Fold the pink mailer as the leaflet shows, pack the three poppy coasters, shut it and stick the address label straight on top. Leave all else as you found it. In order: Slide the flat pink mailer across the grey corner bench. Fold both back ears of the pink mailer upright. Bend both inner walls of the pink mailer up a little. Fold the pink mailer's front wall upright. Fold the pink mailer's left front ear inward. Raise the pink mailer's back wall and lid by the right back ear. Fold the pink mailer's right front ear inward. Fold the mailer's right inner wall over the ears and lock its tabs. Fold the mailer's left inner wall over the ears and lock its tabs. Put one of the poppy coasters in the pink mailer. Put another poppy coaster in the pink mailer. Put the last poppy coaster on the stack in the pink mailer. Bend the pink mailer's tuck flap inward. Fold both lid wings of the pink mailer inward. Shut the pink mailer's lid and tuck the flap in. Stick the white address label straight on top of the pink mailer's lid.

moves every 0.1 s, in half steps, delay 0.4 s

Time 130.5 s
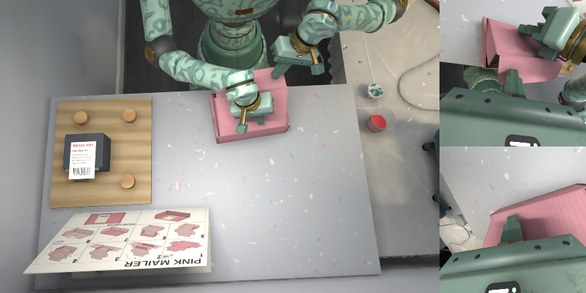C575 R534745332534594490406534497000e460720376 L540724359463590478409460492000e617707403

L496528518
L498516512
hold
hold
L500500500
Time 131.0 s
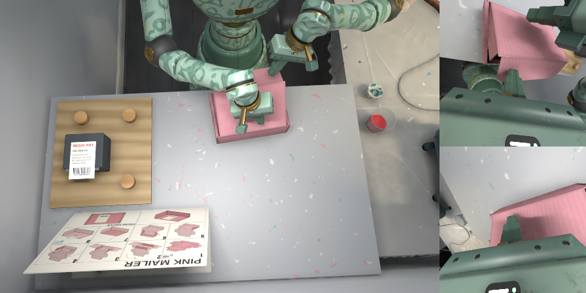C575 R534745332534594490406534497000e460720376 L539732365462590478409460492000e618712407

R496498502500498500500
R473488512500484500500 L500504503e496510505
R446480523500472500500 L499508507
R439488528500474500500 L500512510500498500500
R448502530500482500500 L500512510
R470510522
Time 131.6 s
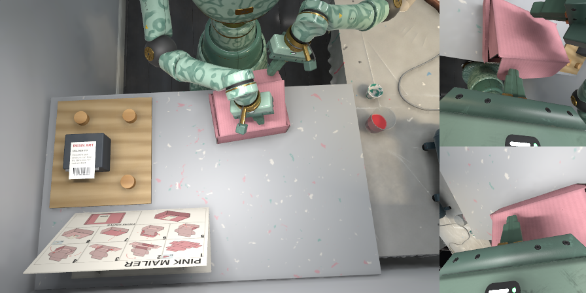C575 R533745332534594490406534497000e460720376 L539734366462590478409460492000e618713409

R487512510
R498508506
R499506504 L498498503
L475488516
L449478531500500497500
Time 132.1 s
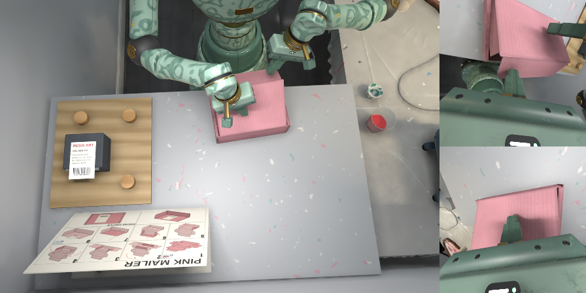C575 R521744339536593496408534480000e447722378 L539736367462590477409460491000e618716411

L430488534499500494500
L426504528501500493500
L454506517e456506478
L484502508e482506496
hold
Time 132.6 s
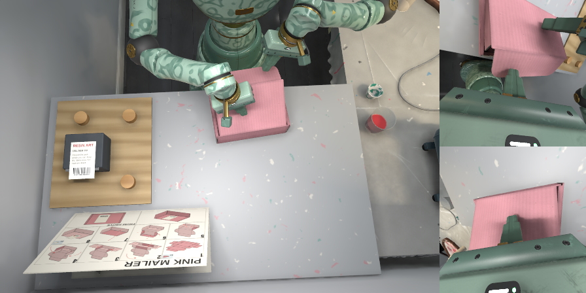C575 R521744339536593496408534480000e447722379 L532733372464590477408461491000e612714404

hold
L499510494
L500522487500498500500
R500502500 L501534483
L502540478
